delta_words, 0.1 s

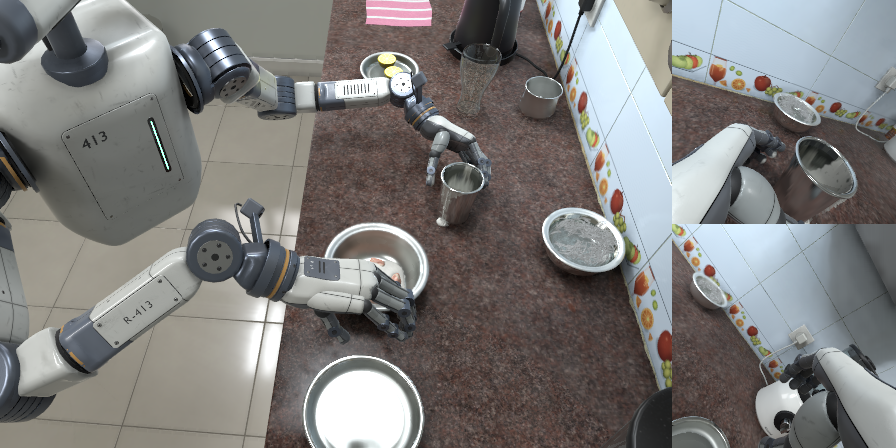R 46 583 297, 41 88 -25, 91 -39 14, 65, tips 15 7 124, 21 86 125, 4 87 126, -13 88 122, -26 84 111. L 239 738 688, -2 46 -89, -100 0 2, 90, tips 16 6 124, 21 -99 126, 4 -100 126, -13 -100 122, -28 -100 105. Camera 804, 0 79 62, 100 0 0

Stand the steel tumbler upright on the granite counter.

R left 32 up 1 near 28 cw 4 close 1t500500500i500500500m500500500l500503499 L right 1 up 25 away 37 tipnear 1 open 1t500501500i500500500m500500500r500500500l500500500
